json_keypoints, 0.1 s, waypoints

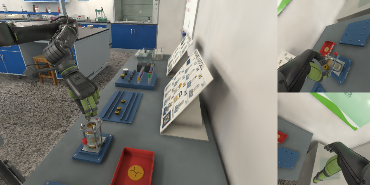R 502 -148 423, 0 0 -100, 100 0 0, 96, tips 15 -12 123, 21 106 124, 4 106 125, -13 107 122, -28 104 102. L 432 273 140, 10 8 -99, -96 27 -8, 26, tips 15 -26 124, 23 -67 125, 7 -67 125, -10 -40 66, -22 -39 59. Base. Camera 787 -55 467, -38 79 -48, 90 44 1
{"right": {"points": [501.9, -147.6, 543.2, 443.6, -147.7, 423.4, 559.6, -147.7, 423.0], "thumb": [14.9, -12.0, 123.1], "index": [21.1, 105.6, 124.2], "middle": [3.9, 106.3, 125.3], "ring": [-12.5, 106.7, 121.6], "little": [-28.1, 104.4, 102.2]}, "left": {"points": [419.8, 264.0, 258.6, 410.3, 279.6, 137.9, 454.1, 267.4, 141.5], "thumb": [15.1, -26.4, 124.5], "index": [23.3, -66.9, 125.2], "middle": [6.7, -67.0, 125.2], "ring": [-9.9, -40.0, 65.7], "little": [-21.7, -39.3, 59.4]}, "base": [0.0, 0.0, 0.000]}

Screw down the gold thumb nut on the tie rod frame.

{"right": {"points": [502.1, -148.5, 543.1, 443.9, -148.4, 423.3, 559.9, -148.5, 423.0]}, "left": {"points": [426.2, 260.4, 258.6, 411.2, 271.4, 137.8, 456.8, 277.3, 141.5], "thumb": [15.1, -25.9, 124.5], "index": [23.6, -67.5, 125.2], "middle": [6.7, -66.9, 125.2], "ring": [-10.0, -40.2, 65.6], "little": [-21.5, -39.1, 58.9]}, "base": [0.0, -0.1, 0.000]}
